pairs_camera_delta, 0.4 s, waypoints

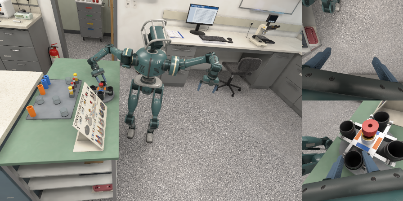R -444 -169 1539, 42 89 17, -66 42 -62, 49. L 434 -80 1327, -13 75 65, 99 16 2, 110. Base. Camera 1034, 13 -75 -65

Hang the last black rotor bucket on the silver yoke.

R: position x=-1 y=+1 z=+2 rotation rx=+0.4 ry=+0.2 rz=-0.1 grip=+12 | L: position x=+0 y=+0 z=+0 | base forward=+0 left=+0 turn_left=+0.0
